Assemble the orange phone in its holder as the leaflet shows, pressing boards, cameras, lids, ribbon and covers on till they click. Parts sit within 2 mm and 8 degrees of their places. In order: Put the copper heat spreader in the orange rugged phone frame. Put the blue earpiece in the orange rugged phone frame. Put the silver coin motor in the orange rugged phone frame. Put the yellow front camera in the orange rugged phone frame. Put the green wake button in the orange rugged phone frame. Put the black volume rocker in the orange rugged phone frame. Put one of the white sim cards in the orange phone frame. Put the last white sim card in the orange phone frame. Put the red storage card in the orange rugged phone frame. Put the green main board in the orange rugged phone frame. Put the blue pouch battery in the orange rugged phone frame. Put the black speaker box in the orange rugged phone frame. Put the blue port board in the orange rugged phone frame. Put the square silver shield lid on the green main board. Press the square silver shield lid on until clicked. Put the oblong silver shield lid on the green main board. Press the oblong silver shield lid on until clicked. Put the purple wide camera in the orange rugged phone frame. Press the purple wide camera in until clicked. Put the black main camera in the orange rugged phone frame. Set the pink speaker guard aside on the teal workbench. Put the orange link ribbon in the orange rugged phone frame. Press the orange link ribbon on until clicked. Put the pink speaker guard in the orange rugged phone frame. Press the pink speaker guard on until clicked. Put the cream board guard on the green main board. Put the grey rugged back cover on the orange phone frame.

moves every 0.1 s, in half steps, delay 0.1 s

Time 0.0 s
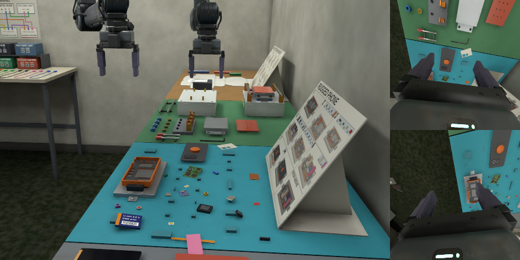C518 R440546530500600500600500492094e398504609 L509554572500600500600500492094e506506662

hold
L500498500497500500500
L497492500489500498500
L490480500479500498500e501482543
L480466500468500500500e497470561
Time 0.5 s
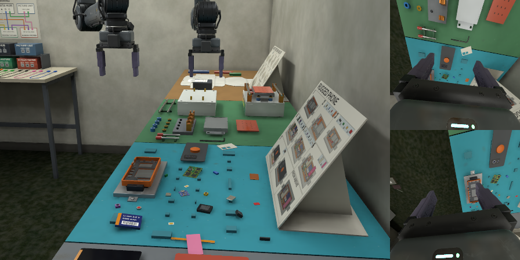C518 R440546530500600500600500492094e398504609 L508552572501600492600498492094e506504667

L470454499461500504500e498462570
L467452499465500506500e499464564
L474460499476502507500e497472544
L486478498486502505500e492484523
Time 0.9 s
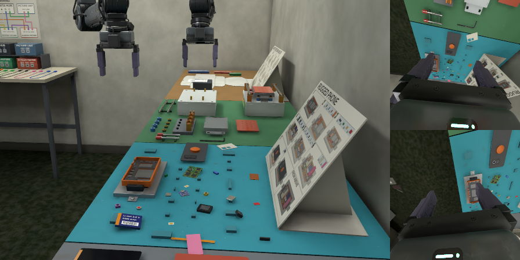C518 R440546531500600500600500492094e398504609 L503543572499595469600499493094e507498677

hold
hold
hold
R498500501
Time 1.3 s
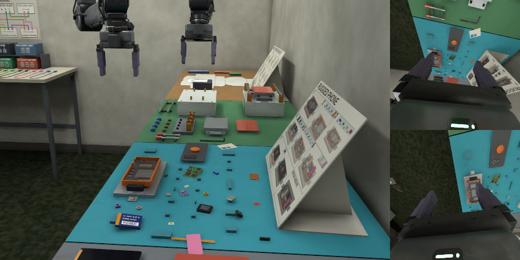C518 R440546530500600500600500492094e398504609 L502541571497594466600500492094e506496681

R493500505497500500500
R483500514493500500500
R458500537485500503500
R434500562480500502500
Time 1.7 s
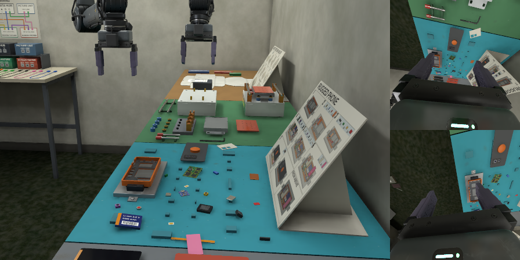C518 R436545534499600494600500492094e392507615 L502541571497594466600500492094e505496681

R411500586477500502500
R396498599477500502500
R388498605481500501500
R388498605487500502500
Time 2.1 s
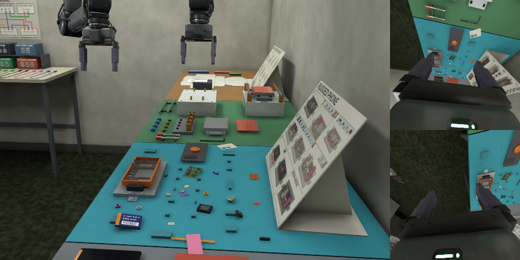C518 R414545554499597477600500492094e367510642 L501541571497594466600500492094e505496681

R388496605
R390496601498500501500
R405498587
R425500571
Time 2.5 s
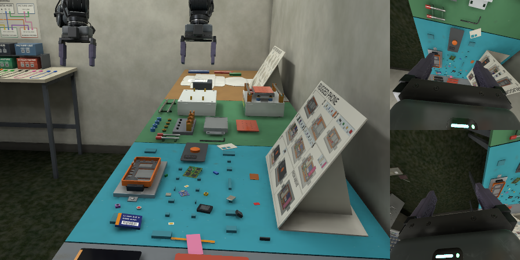C518 R390544576498597474600500493094e362502674 L501542572497594466600500492094e505496681

R450500543
R472500523
hold
R497502502
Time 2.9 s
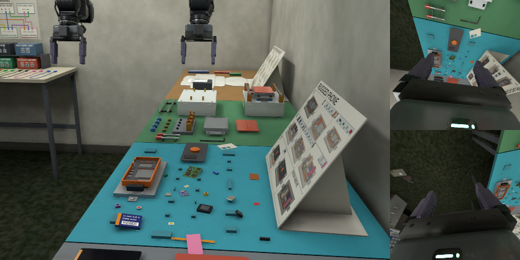C518 R383544582498597474600500492094e370498685 L502541571497594466600500492094e505496681

hold
hold
hold
B501498503
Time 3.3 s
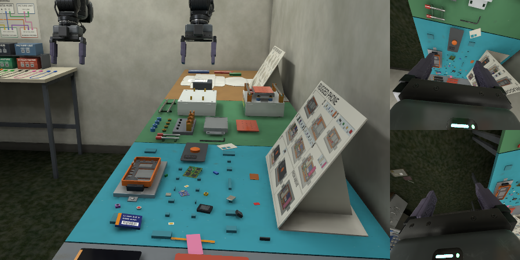C518 R383544582498597474600500492094e369498685 L502541571497594466600500492094e505496681

B501495510
B502491517
B504487524
B505483530
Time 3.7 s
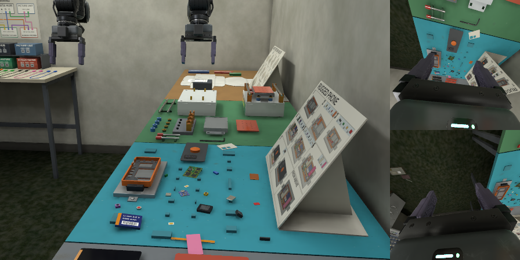C518 R383544579499597474600500497094e364498680 L502541574499594466600500497094e500496683

B506480536
B507476543
B509473549
B510470554
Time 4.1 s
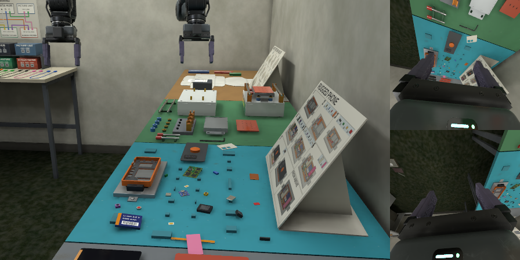C518 R381544568502597474600500510094e349498667 L500541579503594466600500509094e484496687

B511468559
B511466564
B512463568
B513461571
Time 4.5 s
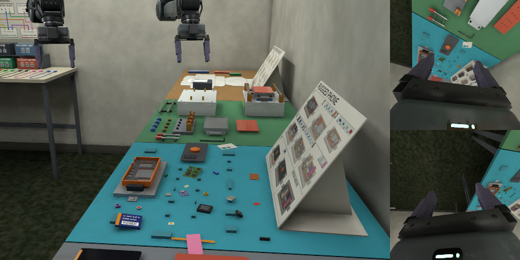C518 R382544553507597475596500529094e332498644 L497541586510594467596500529094e460496689

B514459575
B515458578
B515457580
B515456582
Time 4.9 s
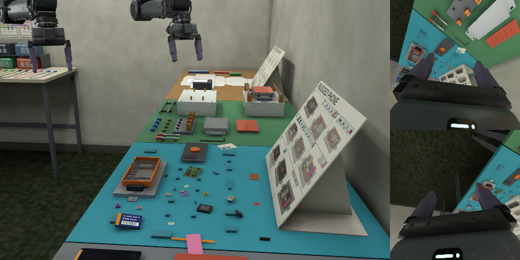C518 R387544535513597478586500551094e317498611 L491541594517594470586500550094e431496685

B516455583
B516455583
B516455583
B515455583
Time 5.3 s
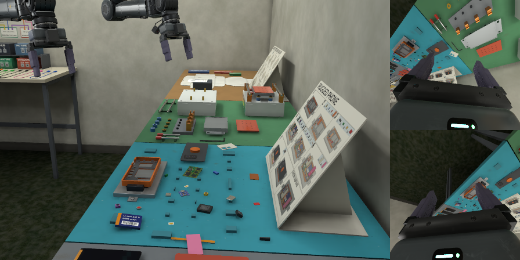C518 R397544517518597482571500571094e310498573 L482541601524594475571500571094e401496674

B515456581
B515457579
B515459577
B514460574
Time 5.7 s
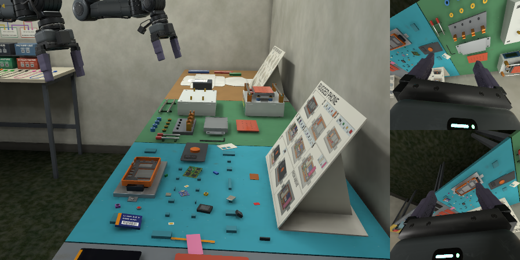C518 R409544505522597486554500584094e311498545 L474541605529594481554500584094e382496661

B513462570
B512464567
B511466563
B510469557
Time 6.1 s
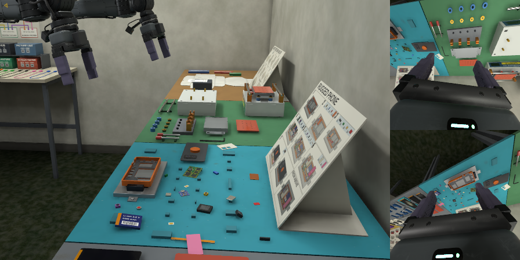C518 R425544495524597491532500595094e322498507 L465541607533594489533500595094e360496637

B509472552
B508475547
B507477541
B506481534
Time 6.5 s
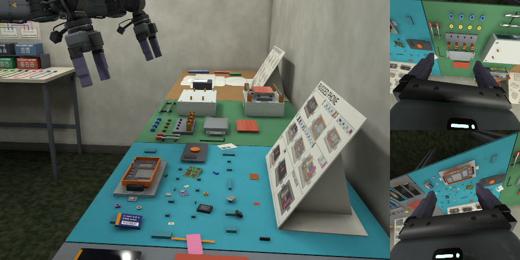C518 R436544490525597495518500598094e332498487 L458541607534594494518500598094e350496622

B504485528
B503488521
B502492515
B501496508
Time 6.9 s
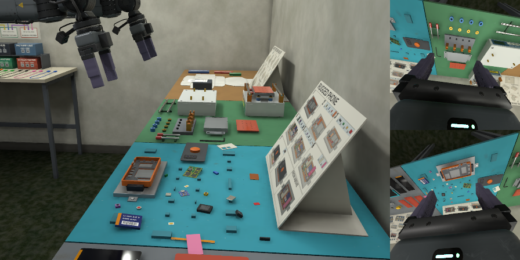C518 R441544489526597497511500599094e337498479 L456541607534594496512500599094e347496614

hold
hold
hold
hold
B503499500
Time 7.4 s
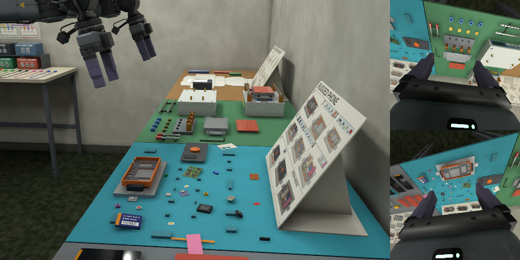C518 R441544489526597497511500599094e338498479 L455541607534594496511500599094e346496614

B511497501
B524493502
B536489504
B546486504
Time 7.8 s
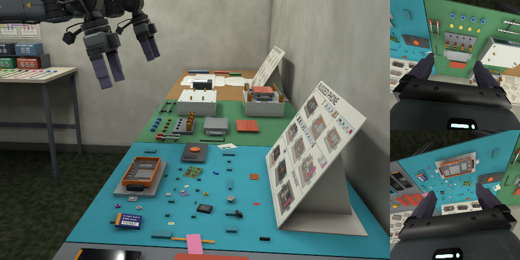C518 R450544486526597497510500599094e347498474 L464541604534594496511500599094e355496610

B553485505
B558484505
B560483505
B558483505
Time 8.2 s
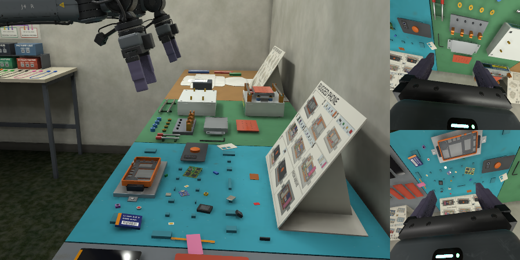C518 R472544478526597497509500600094e365498467 L484541597534594497509500600094e372496603

B555484505
B548486505
B540488504
B529491502
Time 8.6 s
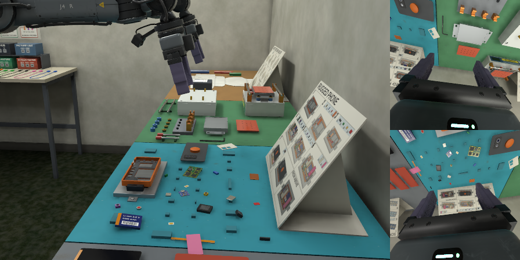C518 R498544470526597498507500600094e395498456 L508541588534594497508500600094e398496592

B517495501
hold
hold
hold
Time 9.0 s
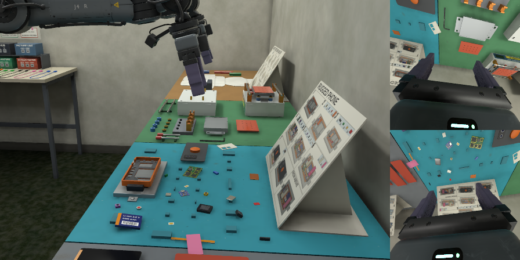C518 R501544468526597498507500600094e399498454 L511541587534594497508500600094e402496590

hold
hold
hold
R500502500 L500502500
R500514500e500514500 L500514500e500514500
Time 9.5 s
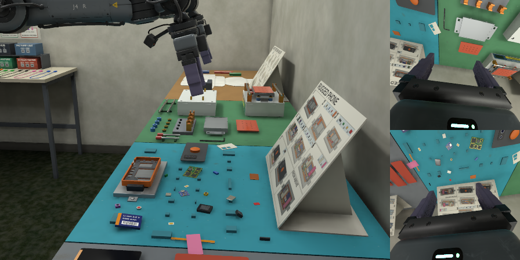C518 R501544468526597498507500600094e399498454 L511542587534594497508500600094e402496590

R500530500e500530500 L500530500e500530500
R500540500e500540500 L500540500e500540500
R500538500e500542500 L500538500e500542500
R500530500e502534499 L500530500e500534500
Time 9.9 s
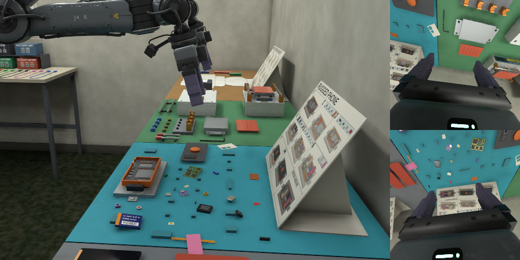C518 R502551468526597498507500600094e399503454 L512549587534594497508500600094e402501590

R500516500e500518497 L500516500e500518500
Le500504500
R500500500 L500500500
hold
hold
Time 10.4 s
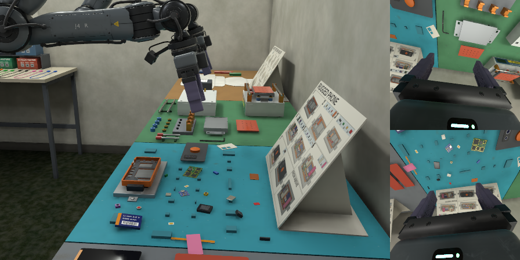C518 R502554468526597498507500600094e399508454 L512551587534594497508500600094e402506590

R504506502500500500460
R512514506500500503460
R530534518502500506460
R549556527501500509500
